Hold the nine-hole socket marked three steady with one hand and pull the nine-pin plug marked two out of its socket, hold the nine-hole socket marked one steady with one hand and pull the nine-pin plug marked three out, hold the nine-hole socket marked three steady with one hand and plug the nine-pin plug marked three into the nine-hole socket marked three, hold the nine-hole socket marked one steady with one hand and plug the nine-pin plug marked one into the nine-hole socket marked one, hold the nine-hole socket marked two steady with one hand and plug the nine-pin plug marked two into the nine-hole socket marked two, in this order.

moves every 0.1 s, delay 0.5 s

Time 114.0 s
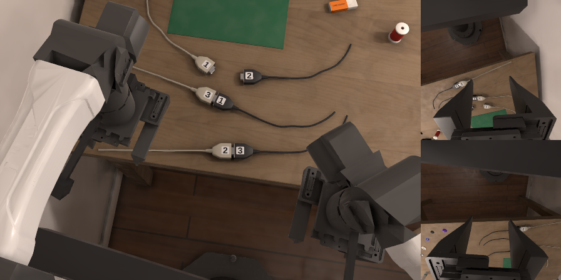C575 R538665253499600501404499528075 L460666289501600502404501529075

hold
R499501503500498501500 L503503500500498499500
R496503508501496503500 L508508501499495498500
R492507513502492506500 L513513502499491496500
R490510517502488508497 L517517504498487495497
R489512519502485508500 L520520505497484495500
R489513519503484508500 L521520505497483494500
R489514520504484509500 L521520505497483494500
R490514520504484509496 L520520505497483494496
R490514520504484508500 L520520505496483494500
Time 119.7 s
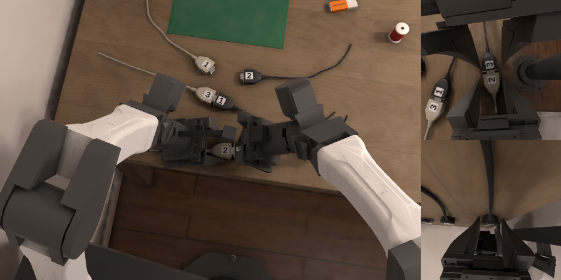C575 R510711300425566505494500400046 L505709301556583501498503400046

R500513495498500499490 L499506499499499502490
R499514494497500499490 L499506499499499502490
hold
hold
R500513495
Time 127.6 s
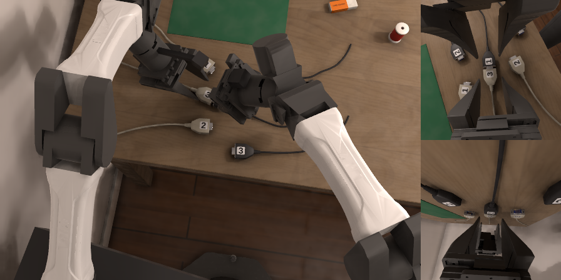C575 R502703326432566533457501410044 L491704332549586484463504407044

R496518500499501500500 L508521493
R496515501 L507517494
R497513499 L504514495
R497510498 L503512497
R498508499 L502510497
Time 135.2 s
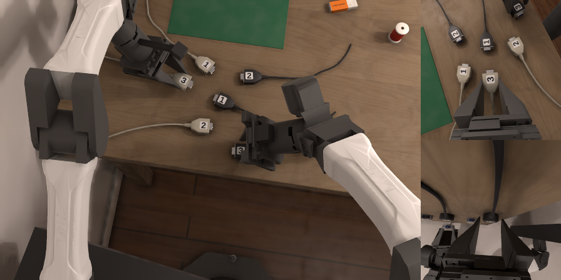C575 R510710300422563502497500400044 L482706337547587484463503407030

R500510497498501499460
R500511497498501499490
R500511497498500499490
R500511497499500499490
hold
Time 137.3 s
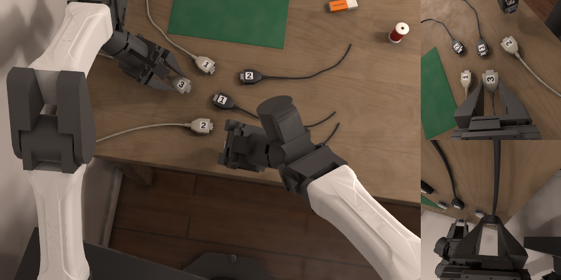C575 R505702302435568534477524406030 L481703335559581494453529417030

R482502504513513493500 L496484490515508490500
R482499503513513493500 L497485491515508490500
R481493504514513494500 L497486490515508490500
R480489505516512493500 L496486490515508489500
R481488504515511492500 L496486490514507489500
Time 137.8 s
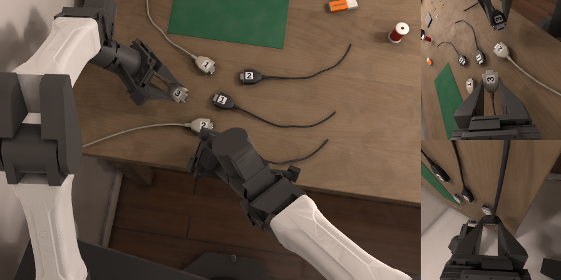C575 R499701303452564559463546419030 L480700329569573500448549429030

R481489504515512492500 L496485489513507490500
R482489503515512492500 L497486487512507490500
R483491502515512492500 L497490488511507490500
R485493501515512493500 L497495489510507489500
R489496500513511494500 L498495496510506490500
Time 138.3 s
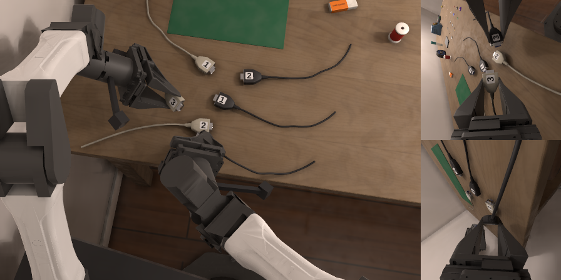C575 R491700304477553582456569443030 L478696323580560504449571451030

R493498500511510494500 L499495500509505492500
R496499499508507496500 L499498502507504494500
R497499499506505498500 L499500501505502495500
R497500499504503498500 L499501501502501496500
R496501500503502499500 L499502500
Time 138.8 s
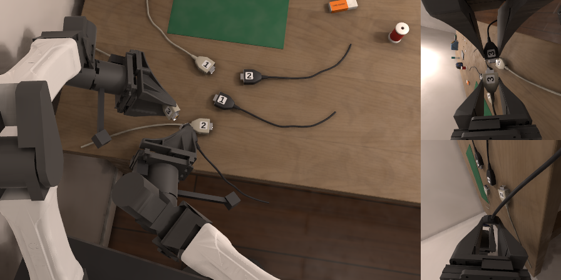C575 R483694306501532595456585472030 L476693317589546502456585471030

L499502500500500498500
hold
R498501499
hold
hold
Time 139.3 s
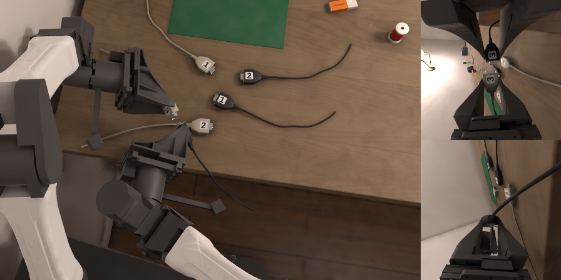C575 R482692305514521597459590487030 L476691317592539502462591485030

hold
hold
hold
hold
hold
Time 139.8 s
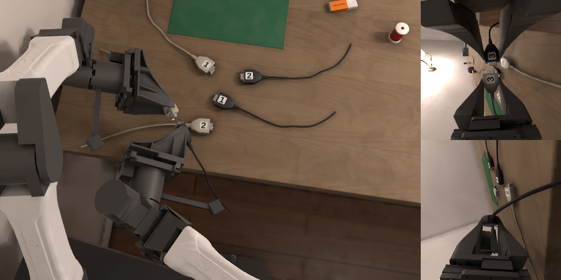C575 R482692305514520597459590488030 L476691316592538501462592485030

hold
hold
hold
hold
L500500500500498498500
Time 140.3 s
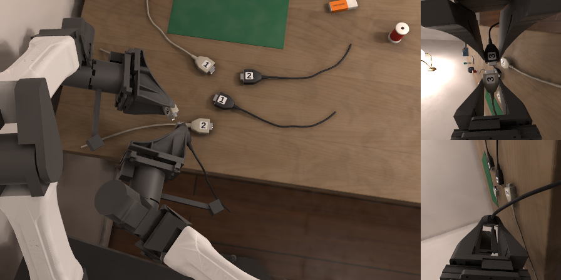C575 R482692305514520597459590488030 L476691316592538501462592485030

L501500498500498497500
L504500494
L506498494
L505496495
R498501500501500500500 L506494495
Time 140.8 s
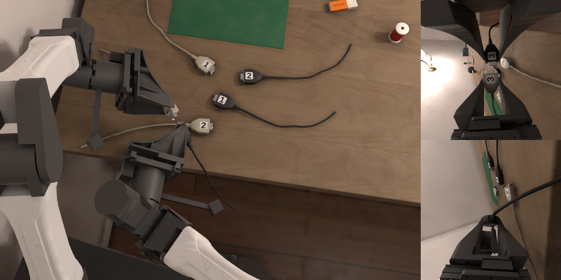C575 R482692305514520597459590488030 L476691316592538501462592485030

R495499502502499502500 L508493492499501498500
R491496505502497505500 L510494486495503498500
R485491510503494508500 L513495479490504498500
R480487513504492511500 L515494472487505498500
R479487513504491512500 L515494471486505498500
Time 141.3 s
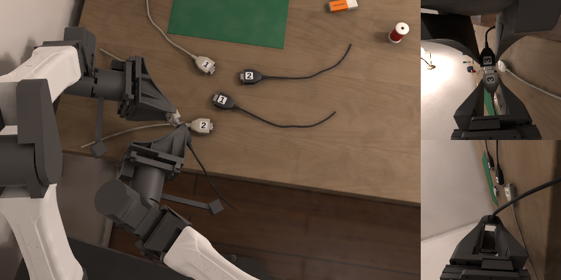C575 R482692305514520597459590488030 L478694314593537503464592483030

L515494471
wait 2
R479498508501491509500 L516487475486504495500
R479507504499490507500 L516481478486503492500
R479513504498489507500 L518477479486502491500
R478518504497488507500 L519474480485502489500
R476524503495487506500 L520470480485502488500
R475529502494485506500 L521466480484502486500
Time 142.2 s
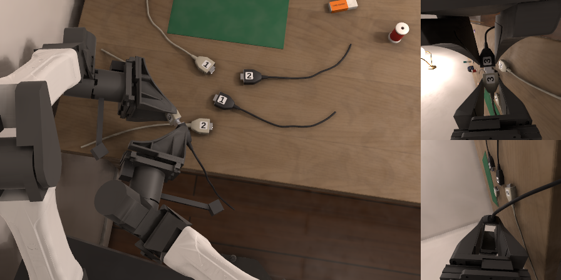C575 R482692306514519597459590488030 L478694314593537503464592484030

R474533502493484505500 L522463480483501485500
R473537501492484505500 L522460480482501484500
R472538500 L522460480482501484500
L522459480
R472537500491483504500
hold
R472538500
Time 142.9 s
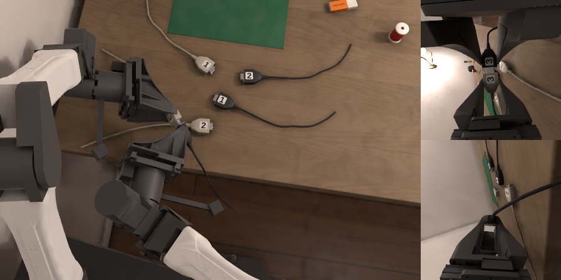C575 R482693305513520597459590487030 L479693313594535502466592482030

R472536501492483505500 L523461479
R467527506494482509500 L523467474479503487500
R462515511497480513500 L524475468476504490500
R456499517500478519500 L525481458471506492500
R451483522504476524500 L527487446465508495500
R447467526508474528500 L528490436460510498500
R445452531511473531500 L530493427455512499500
R445449531512473532500 L530494425455512499500
R446448530 L529493426455511499500
R447450530511474531500 L529493428456511499500
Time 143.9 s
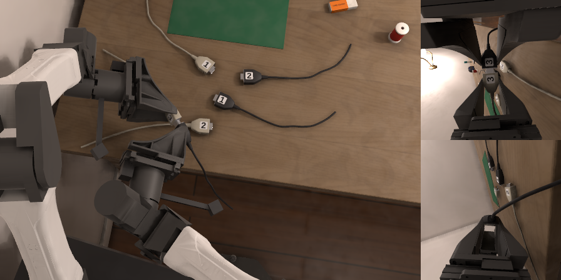C575 R482692306514519597457590489030 L479693313593536502465592483030

R450454528510475529500 L527494432459510499500
R456462524508479524500 L524496443465508499500
R464472519506484519500 L520498454472507499500
R473481513504488514500 L516500466479505499500
R481489508503492509500 L511503476486503500500
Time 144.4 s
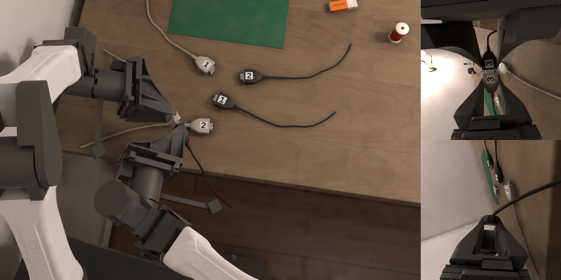C575 R481691307512518598456589489030 L479694312593538500463591483030

R490496502501496503500 L505504488493502500500
R498502496500500498500 L500505500500500500500
R507506491499504492500 L495504512506498501500
R514509487499507488500 L490504521511497502500
hold
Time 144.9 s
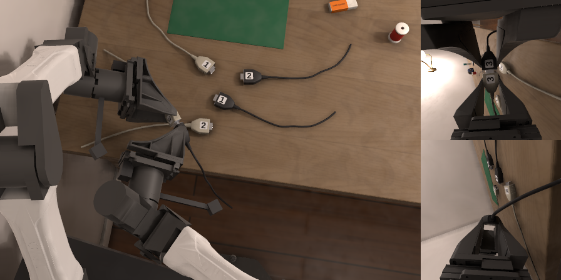C575 R482692306513519597457590488030 L478694312593537500463592484030

R511508490499505491500 L493505516510498502500
R506505494500503495500 L497505508505499501500
R501503498501501499500 L500505500501500501500
R500503499501500500500 L501505499501501501500
R499503499
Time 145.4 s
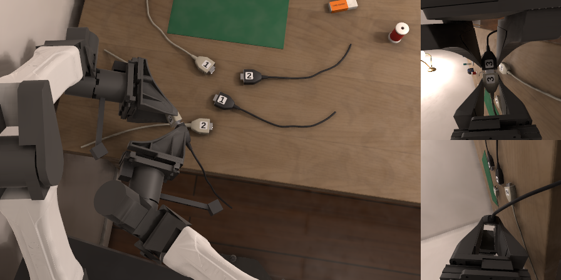C575 R482693305515520597460591488030 L478694313593537502464592485030

L500504500501500501500
hold
hold
L500504500501500501518
hold
L499504500
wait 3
R500501499
R502496502 L497503500500500501500
R505492504501500501500 L493502501
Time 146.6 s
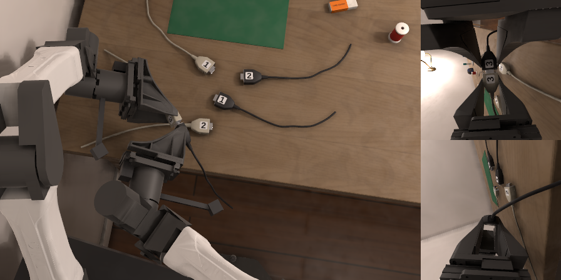C575 R482692305514519597459591488030 L478694313593537501464592484030

R508494503 L490500502499499501500
R512495503500499502500 L487499505499499502500
R513492504498497505500 L487499509495497504500
R511487504496495508500 L488500512492495506500
R509485504494493511500 L493504517489493508500
R509488503491490511500 L499507523488492509500
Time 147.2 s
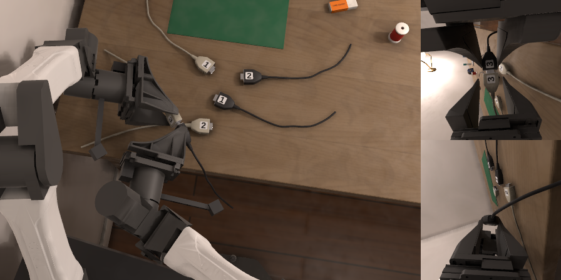C575 R483693306514520597460591488030 L477693313593537501463592484048

R511493501489489511500 L503510529487491510500
R515498500488488510500 L507510532486491511500
R518501499487488510500 L510511531484491511500
R520502498487488509500 L512511528484491511500
R521501496487488507500 L513512527483490511500
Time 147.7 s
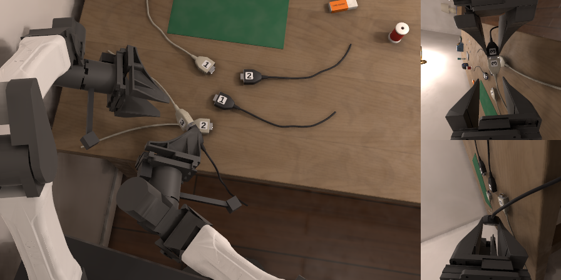C575 R488696307504529595456586475030 L473692318590544504458586472048

R521500495487487505500 L514512526484490511500
R520497496487487506500 L515513525484490511500
R519495498487487507500 L516514524484491511500
R519493498487488508500 L518514523484491510500
R520492497488488508500 L520514521484491510500
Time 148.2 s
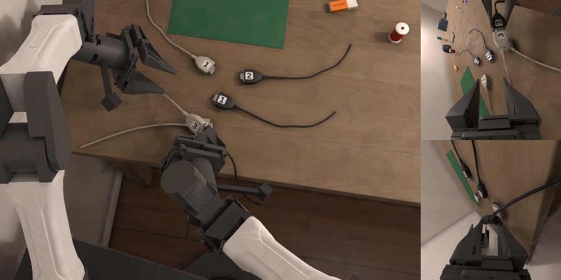C575 R495699307480548585453571448030 L476695333580560506452569446048

R519489499489488508500 L519515514483490511500
R518489500489487508500 L517517508483490511500
R518496499487487508500 L514517500484491510500
R519503499486487508500 L512516496485493509500
R517502502488488508500 L508514494488495508500
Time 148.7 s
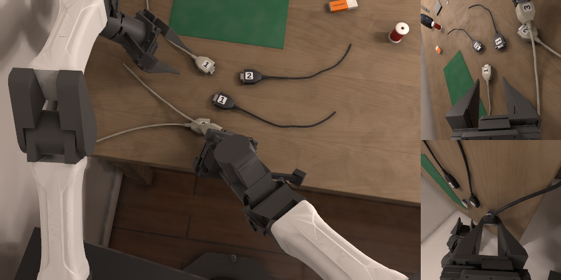C575 R505701305457563565460551424030 L484699347569572503454547425048

R516505503489488508500 L505512495491496506500
R514513500487487508500 L503510495493497504500
R512519497486488508500 L503509495495498503500
R509519496487490507500
R507515497491492506500
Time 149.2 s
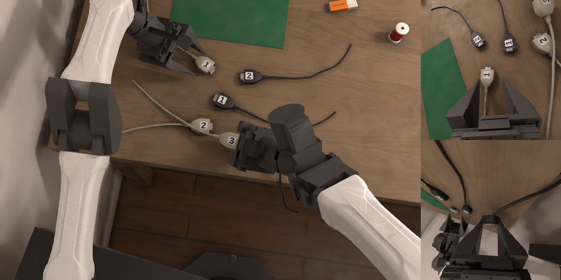C575 R514703303438569538473526408030 L491702351558581496460524411048

R504511502496495504500
R501508504
R500509501499499502500
R501510497498499501500
R501510497
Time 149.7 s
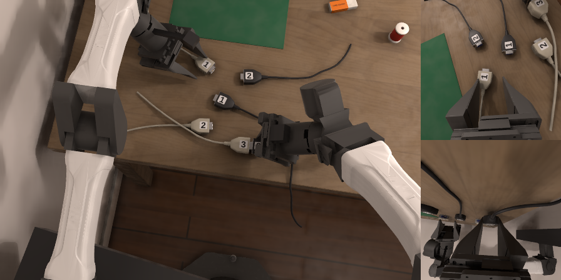C575 R520709302425566512488505401030 L492702351556583496463520409048

hold
hold
hold
hold
R501510497499499500514 L503516497
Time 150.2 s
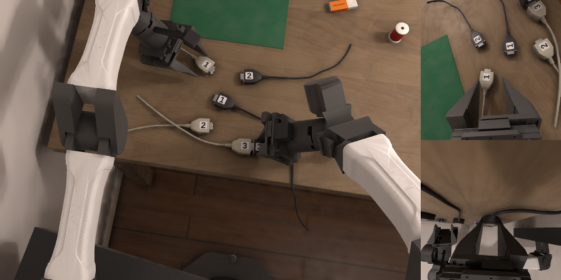C575 R520711303423564508491502400030 L492704350556583493463518409048

R501507498 L504526495497500502500
R502494501501500501500 L505528494
R501480504502500501500 L505520498499499502500
R498469506501502500500 L503514500
R493463511500505500500 L502511499
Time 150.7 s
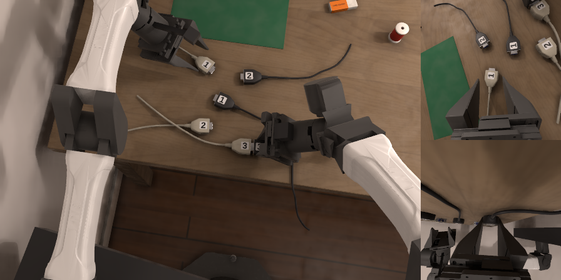C575 R520711303423564508491502400030 L492703350556583494463518409048

R486470526501510499500 L502513498
R476482537500513498500 L502515497500501503460
R467494542500516498500 L502517495499501503460
R467507538498517498500 L503517496499501503463
R472517529496515498500 L503517497
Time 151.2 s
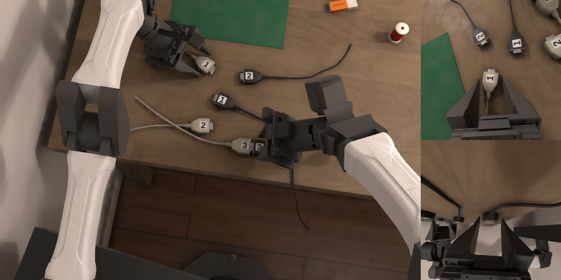C575 R520709302424564507491500400044 L493711349556583492464516408048

R478521522496512499500
R487519512496508499500
R493513506497505499500
R496508502
R497506501
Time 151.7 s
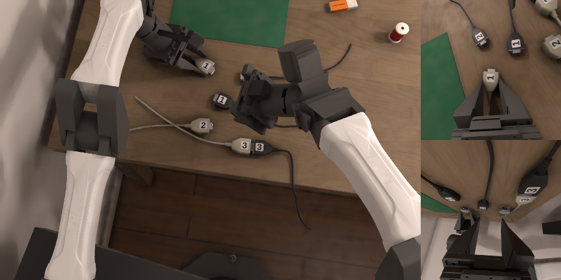C575 R509699319428565525468502405044 L493710349556582493464517408031

R498507499498501499500
hold
hold
R498513498
R497517499
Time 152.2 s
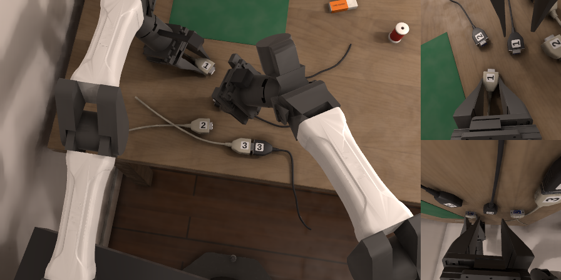C575 R503703326432566532457500410044 L493710349556582493464517408031

R496520500
R495520500
R495518501499501499500
R496514502500501500500
R497511501
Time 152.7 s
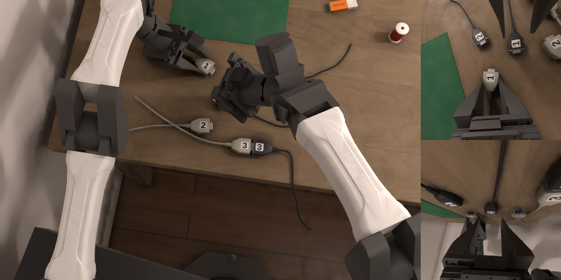C575 R502703327432566533457501410044 L493710349556582493464517408031

R497510501
R498512500
R498512499499500499460
R499509498499500499460
R499507499499501499460
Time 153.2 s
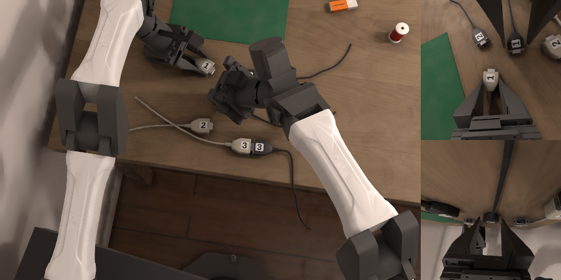C575 R500709328432565533457501410044 L493710349556582493464517408031

R499508499499501499490
R499508499499500499490
R499507499499500499490
R499507498
hold
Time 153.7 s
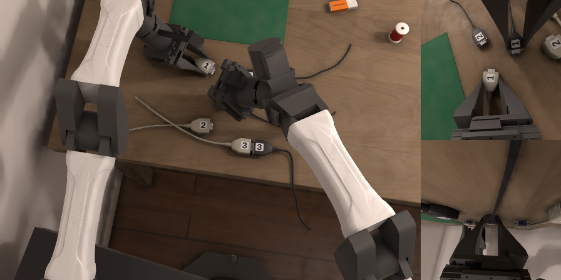C575 R500710328432565533457501410030 L493710349556582493464517408031

hold
R500509497499500499500
hold
hold
R499496500502502499500 L498499501503502499500
R498484502505504498500 L494483503507503496500
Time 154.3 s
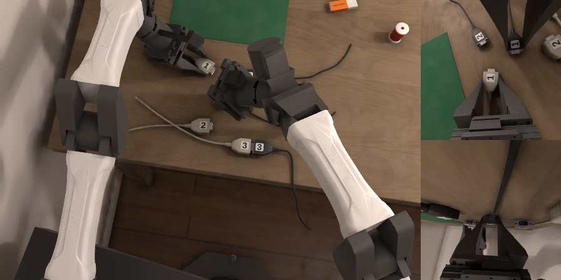C575 R500710329432565534457501410030 L494710349556582493464517408031

R497476501508506496500 L493473500510505493500
R496469499510508495500 L493464500513507491500
R494466495513509494500 L491459500517508489500
R492465493515510494500 L489461497519508489500
R490470489516511493500 L488470489517508489500
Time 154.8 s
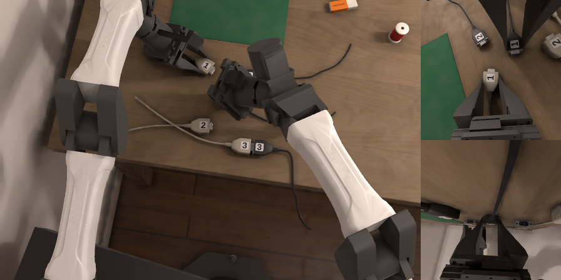C575 R500709329433565535455503410030 L493710349557582493463518409031

R489476486516511493500 L490479483516508489500
R489483482515511493500 L491485479515509489500
R490486479514511493500 L491488477515509490500
R490487479514512493500 L490488478515508490500
R489487481514512492500 L489488477515508489500
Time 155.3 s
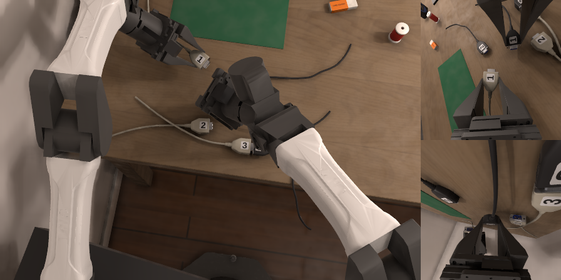C575 R499703325447567553445521419030 L489700345567574499456538419031

R488493481513511491500 L489488477515508489500
R488498481513511491500 L490488475514508490500
R486494483514511491500 L491488473513508490500
R485490484515510490500 L492487472512509489500
R486493482513510488500 L492487473513508489500
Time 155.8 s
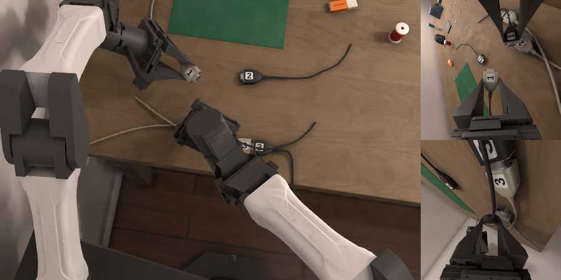C575 R494701315469559574438547437030 L484697334578563502453560436031

R487497481512510487500 L492487474513508489500
R486495483512510489500 L493491476512507489500
R487491487514510491500 L495495480511507489500
R488489492513509493500 L497494487510506490500
R491493494511508494500 L499491495510505491500
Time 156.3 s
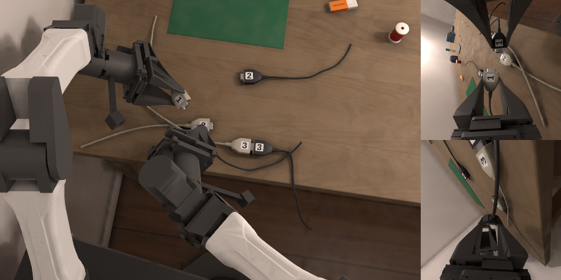C575 R489696306493544590438568461030 L480694320587549500456578455031

R493496496508506495500 L500494499507503493500
R495500497505505496500 L500498500505502495500
R496501498504503497500 L499500499
L499500500501500497500
hold
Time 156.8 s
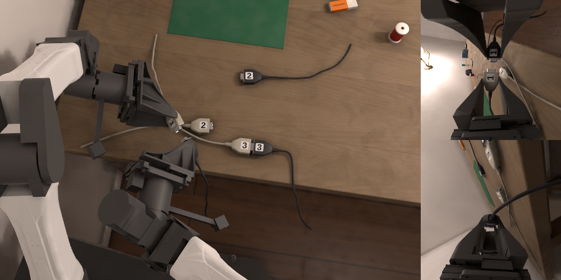C575 R484693299514525596446583486030 L478692311593536497465591476031

R499503498501501499500
R499504498
hold
hold
hold
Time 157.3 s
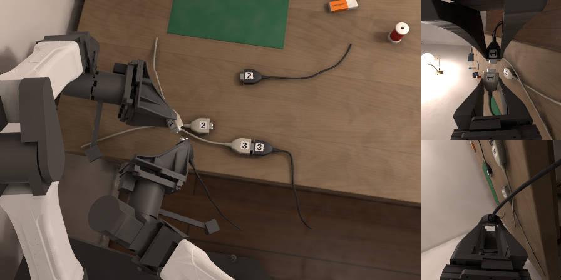C575 R483691298520518596449586495030 L478691310595531496468594485031

hold
hold
hold
hold
hold
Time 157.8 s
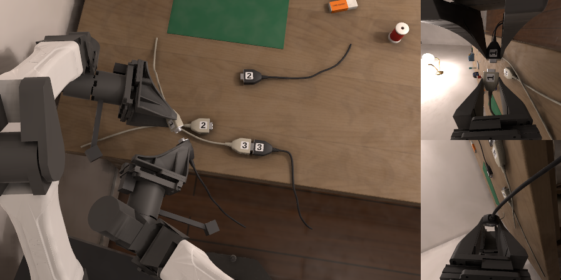C575 R483692298521518596449586495030 L478691310595531496469594485031

hold
hold
hold
hold
hold
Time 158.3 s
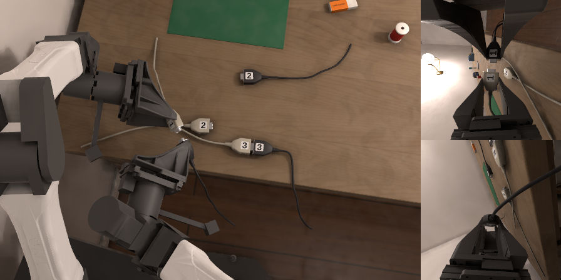C575 R483692298521518596449586495030 L478691310595531496469594485031

hold
hold
hold
hold
hold
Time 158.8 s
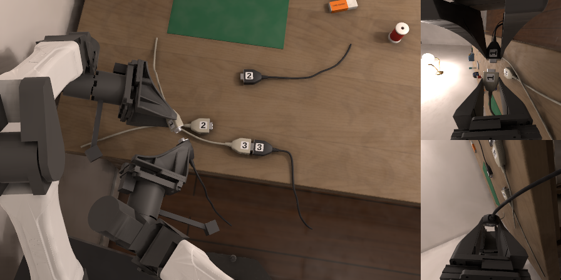C575 R483692298521518596449586495030 L478691310595531496469594485031

hold
hold
hold
hold
L501498498500499498500
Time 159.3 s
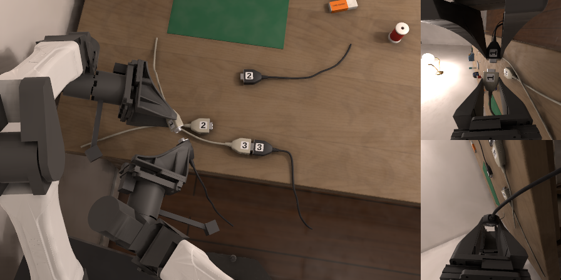C575 R483692298521518596449586495030 L478691310595531496469594485031

L502496495501498498500
L503497492
L505495491502499499500
L505494494
R497502500 L505494495502500499500
R495499503501499502500 L505496492499501499500
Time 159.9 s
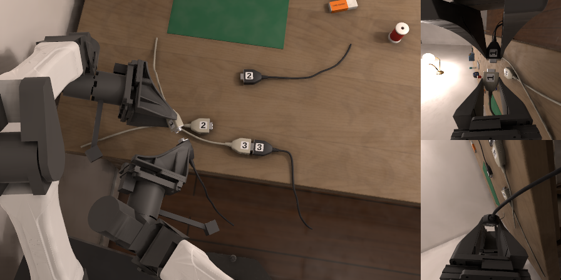C575 R483692298521518596449586495030 L478691310595531496469594485031

R492495507502497505500 L506498486495503501500
R486490511503495509500 L508499478491504502500
R483486515504494513500 L509500472488506503500
R483485515504494513500 L509500471487506503500
R483485515504494513500 L509500471
